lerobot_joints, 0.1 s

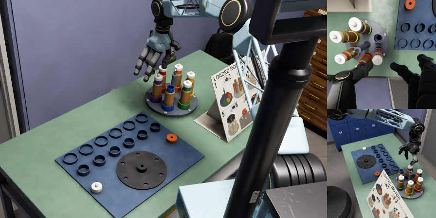R joints 6 62 27 58 -26 66 -102, 933 86 1071, -1 -1 -100, -51 86 0, 46, tips 0 -35 175, 30 102 173, 0 34 177, -30 102 173. Torso joints 666. Camera -465 525 2007, 74 -26 -62, -25 -96 10
{"j1.pos": 6.3, "j2.pos": 62.0, "j3.pos": 26.6, "j4.pos": 57.9, "j5.pos": -25.8, "j6.pos": 66.1, "j7.pos": -102.2, "grip.pos": 30, "thumb_x.pos": 0.0, "thumb_y.pos": -34.9, "thumb_z.pos": 175.5, "index_x.pos": 30.3, "index_y.pos": 102.3, "index_z.pos": 172.7, "middle_x.pos": 0.0, "middle_y.pos": 34.4, "middle_z.pos": 177.3, "ring_x.pos": -30.3, "ring_y.pos": 102.3, "ring_z.pos": 172.9, "t1.pos": 665.7}

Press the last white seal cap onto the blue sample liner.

{"j1.pos": 6.3, "j2.pos": 56.9, "j3.pos": 27.4, "j4.pos": 67.6, "j5.pos": -26.0, "j6.pos": 62.5, "j7.pos": -98.0, "grip.pos": 42, "thumb_x.pos": 0.0, "thumb_y.pos": -44.9, "thumb_z.pos": 176.5, "index_x.pos": 30.3, "index_y.pos": 118.3, "index_z.pos": 161.7, "middle_x.pos": 0.0, "middle_y.pos": 42.8, "middle_z.pos": 178.2, "ring_x.pos": -30.3, "ring_y.pos": 118.3, "ring_z.pos": 161.9, "t1.pos": 665.7}
